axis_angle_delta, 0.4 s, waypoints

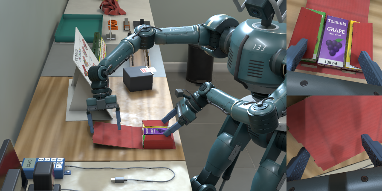R 616 -204 41, 8 38 -92, -83 54 15, 93. L 425 -78 51, 60 -40 -70, -55 -83 0, 92. Base. Camera 1419 1136 932, -53 -73 -43, -82 58 3

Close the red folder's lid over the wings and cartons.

right position: -1.5 1.2 6.2; rotation: 0.37 0.88 -0.31 5.3; gripper: 9.2
left position: 0.0 0.2 -0.6; rotation: 0.62 0.78 0.13 1.0; gripper: 9.2
base: 0.0 0.0 0.0
